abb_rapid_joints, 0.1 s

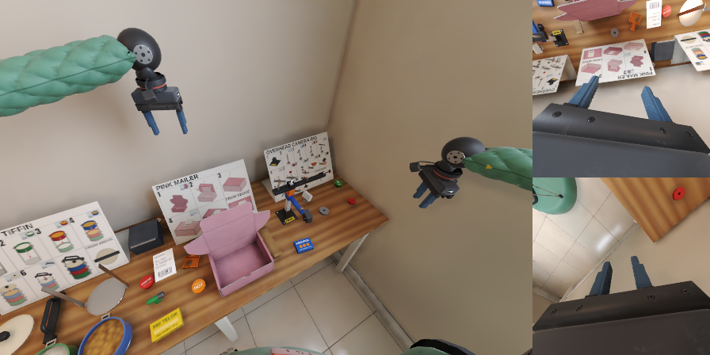R joints 76 92 -89 119 -96 78 -54, 550 -589 327, 0 2 -100, 99 -14 0, 34. L joints 97 55 -85 114 97 -98 61, 700 251 556, 1 0 -100, -1 100 0, 76. Torso joints 860. Base. Camera 144 -10 864, 72 -5 -69, -7 -100 0
T_ROB_R: MoveAbsJ [76.0,91.5,-89.1,118.8,-95.5,77.7,-54.0], vmax, fine, tool0;
T_ROB_R: g_MoveTo 34.4;
T_ROB_L: MoveAbsJ [96.6,54.8,-84.7,114.1,97.2,-97.9,60.8], vmax, fine, tool0;
T_ROB_L: g_MoveTo 75.9;
Set_torso [860.4];
Set_base [0.0,0.0,0.0];

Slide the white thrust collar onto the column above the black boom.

T_ROB_R: MoveAbsJ [76.1,91.5,-89.1,118.8,-95.5,77.8,-53.9], vmax, fine, tool0;
T_ROB_L: MoveAbsJ [94.7,57.3,-85.3,114.4,94.5,-96.0,60.3], vmax, fine, tool0;
T_ROB_L: g_MoveTo 43.9;
Set_base [0.0,0.1,0.0];
